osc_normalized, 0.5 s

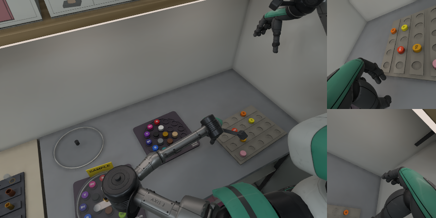R 570 -132 424, 0 0 -100, 100 0 0, 96, tips 15 -12 123, 21 106 124, 4 106 125, -13 107 122, -28 104 102. L 442 69 82, 1 1 -100, -83 56 0, 34, tips 15 -23 124, 23 -72 125, 6 -71 125, -10 -40 66, -21 -39 59. Base. Camera -14 377 821, 66 -14 -73, -24 -97 -3

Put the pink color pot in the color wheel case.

[0.000, 0.000, 0.000, 0.000, 0.000, 0.000, -1.00, 0.000, 0.000, 0.000, 0.000, 0.000, 0.000, 0.000, 0.000, 0.000, 0.000, 0.000, 0.000, 0.000, 0.000, 0.000, -0.349, -0.503, -0.102, -0.006, -0.005, -0.105, 0.29, 0.000, 0.000, 0.000, 0.000, 0.000, 0.000, 0.000, 0.000, 0.000, 0.000, 0.000, 0.000, 0.000, 0.000, 0.000, 0.000, 0.000, 0.000]
